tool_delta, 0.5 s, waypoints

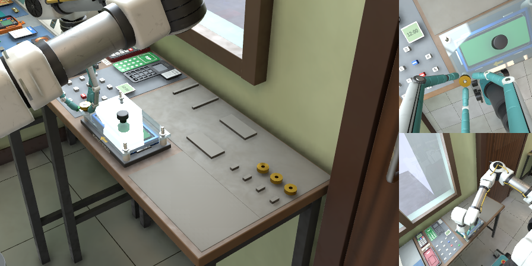R -277 724 1105, 0 100 0, -29 0 -96, 34, tips 0 -24 199, 20 12 199, -20 12 199. Base. Camera 782, 0 59 81, 100 -1 0

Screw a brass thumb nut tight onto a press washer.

R500500500500500379488t500507500i494496500m505497500 B500500500
